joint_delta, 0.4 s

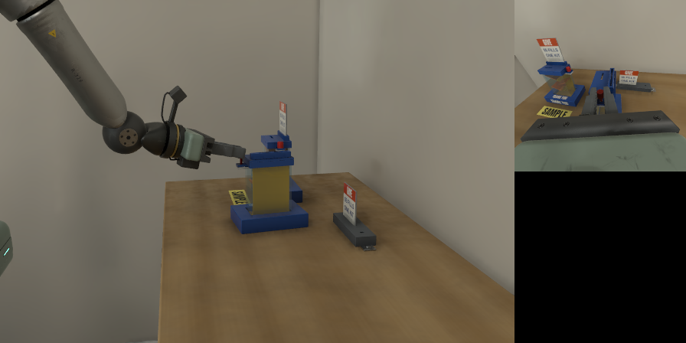R joints 33 22 36 133 -14 -44 -6, 612 48 156, 94 25 -25, 26 -97 0, 12. Torso joints 462. Camera 473 -960 371, 17 95 -24, 98 -18 -1

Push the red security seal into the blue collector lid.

R494515494502502486489488
